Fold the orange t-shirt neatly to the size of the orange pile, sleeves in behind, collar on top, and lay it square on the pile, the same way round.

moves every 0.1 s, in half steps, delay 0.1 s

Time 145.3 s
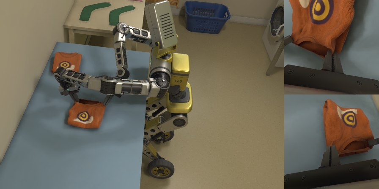C544 R480834565455572448414450505002e497762658 L440833568537593496408537509004e486775544

R501502513502500501507 L504502509501500498510
L501498506500500500505
R501496503500500500508 L501498503500500500507
L500496500
R500496500500500500508 L500498500500500500509
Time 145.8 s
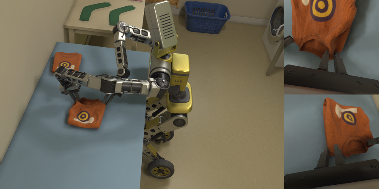C544 R480834567455573448414450505016e496761660 L440833570538593497408538509016e486774545

R500496500 L500498500
R502494501 L500494500
R506486509 L498484499504500505500
R509478515500500500504 L495474497506498509504
R510472518 L496468495508498510500
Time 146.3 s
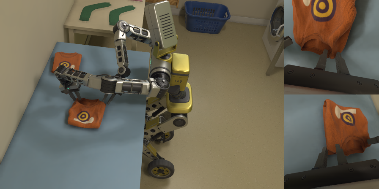C544 R481831569455573448414450505028e497760661 L440831570535594498407535509029e486773544

R510472518e510472518 L495470497508500510500
R510474518 L495468497510500511500
R509476520501500498505 L496470495511500509504
R497478524497506493500 L502472485514498509500
R486478526493512489500 L510476476518496509503
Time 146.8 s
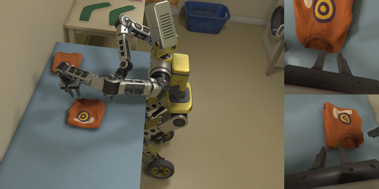C544 R483824574455573448413451506033e499754666 L439822569527596507404526512033e490768537

R482480529492514486500 L513476468520494510500
R481482530492514486504 L513476468518494509503
R480482532492514486500 L515476469518496509500
R481480530492514486503 L515478469520496510503
R481480530492514486500 L513478468521496508500
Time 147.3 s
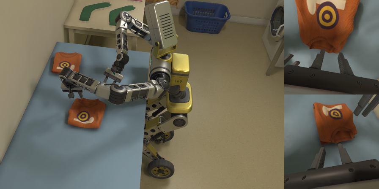C544 R478819582458575448409463521040e499753677 L442816560517595525402515511042e499766521

R481480530492514486500 L513478468519496507503
R480482532492514486500e509496539 L512478470518496509500e538502458
R482482529491512487500 L514478471518494509500
R489488517495508492500 L507486481511496505500
R497498505499502497503 L502496494
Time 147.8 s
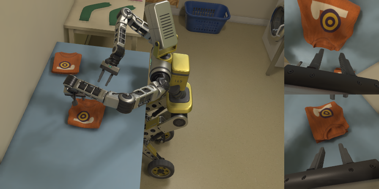C544 R473814590461576448409477534040e501753688 L446810552508591542400505508045e509768508

hold
hold
R500500500
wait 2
R493500500498502499500 L507500500499506502500
R487500499498506499500 L512502500497512505500
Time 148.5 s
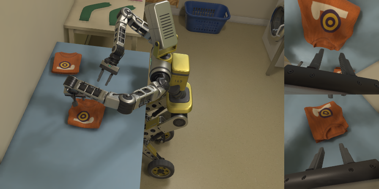C544 R473814590461576448409477534043e501753689 L446810552508591542400505508045e510768508

R484502499498508499500 L514502500496514507500
R482502498499508497500 L516502501496516507500
R479502499499508497500 L519502500495518508500
R479502496498508499500 L519502500494520510500
R476502497497510498500 L522504499495522511500
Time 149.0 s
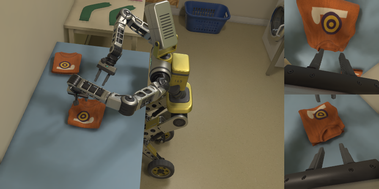C544 R468814590459576450411479541043e500754687 L450810552507593536403499523045e512768506

R476504497498512496500 L522504499495524511500
R475504494498512496500 L523504501493526512500
R475504494497512498500 L524506503493526512500
R474506496497512498500 L524508503491528514500
R475506494498514496500 L523508501491530514500
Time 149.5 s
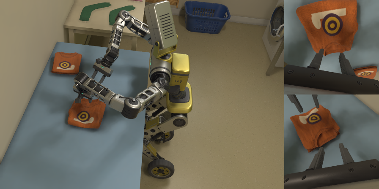C544 R462815589456576452415483551043e498756684 L457812552504596529412490546045e516769502

R475506491498514496500 L525506502491530514500
R475506491497514498500 L524508503491530514500e518498490
R478508491495514497500e497502479 L523510505491532514500
R478506491496514495500 L523510505491532514500
R479506489498514496500 L523512505492532516500
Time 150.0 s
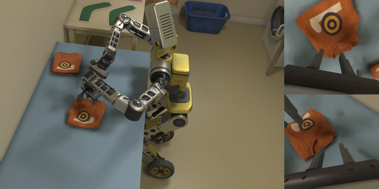C544 R455817586453576456422488562043e497758680 L463814553499598521431484570045e521770499

R480510487498516496500 L523512505492532516500
R481510486497516498500 L523512505490532515500
R482510487497514498500 L522512507490532515500
R485512486496514495500 L519514507491532514500
R486512484496514495500 L519514507491532514500
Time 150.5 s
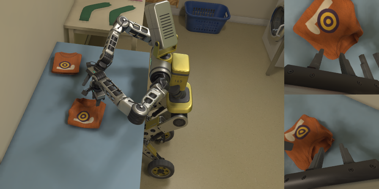C544 R450820583449577460431492572043e496760673 L469818555489598514458482589045e525772496

R486510484497514498500 L518514509491532514500
R489510484497514498500 L516514508491530514500
R491512485498514496500 L514516509491530514500
R492514483498514496500 L515516510493530515497
R492512483498514496500 L515516510493528515500
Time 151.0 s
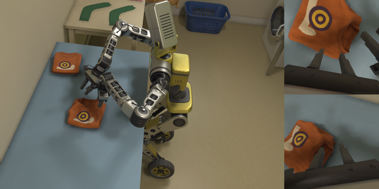C544 R447823579447577465442497581043e495762666 L474822557480597511488486598045e528775494

R493512484497512498500 L514514509493526512500
R496512483497512498500 L511514509493526512500
R496512483498512496500 L511514509493526512500
R498510485498510496500 L509514508494522510500
R499510487497508498500 L507514507495520508500
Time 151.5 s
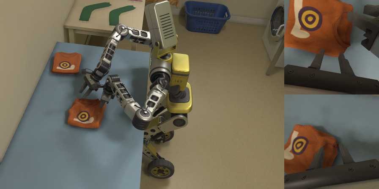C544 R445826574446578469451501587043e495765659 L477826559471595510514493599042e531778493

R497510489498508499500 L507512507495520508500
R499508487498508499500 L507510507495518508500
R500508488498508499500 L506510506497514508500
R501506491498506499500 L506508506498512506500
R502504494 L502504504498508503500
